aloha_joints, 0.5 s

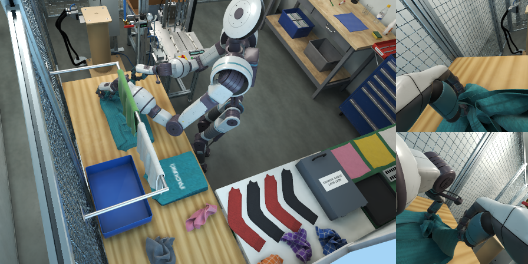R joints 37 15 -51 119 -22 -85 53, 632 53 165, 42 -2 -91, 90 -4 42, 0, tips 23 52 152, 31 71 155, 6 66 153. L joints 40 16 -19 89 12 -71 18, 796 182 43, 4 -1 -100, -100 2 -4, 27, tips 21 -34 153, 30 -81 155, 6 -82 154. Torso joints 539. Base. Camera 196 1384 1669, -4 -57 -82, -96 -20 19
[0.692, 0.279, -0.331, 1.556, 0.205, -1.244, 0.318, 0.23, 0.021, -0.034, 0.153, 0.030, -0.081, 0.155, 0.006, -0.082, 0.154, 0.641, 0.262, -0.883, 2.077, -0.392, -1.478, 0.926, 0.00, 0.023, 0.052, 0.152, 0.031, 0.071, 0.155, 0.006, 0.066, 0.153, 0.539, 0.000, 0.000, 0.000]

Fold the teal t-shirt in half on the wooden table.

[0.695, 0.279, -0.332, 1.557, 0.205, -1.248, 0.318, 0.42, 0.021, -0.023, 0.153, 0.030, -0.094, 0.155, 0.006, -0.093, 0.154, 0.641, 0.262, -0.883, 2.077, -0.391, -1.478, 0.926, 0.00, 0.025, 0.078, 0.140, 0.029, 0.049, 0.146, 0.006, 0.059, 0.149, 0.539, 0.000, 0.000, 0.000]
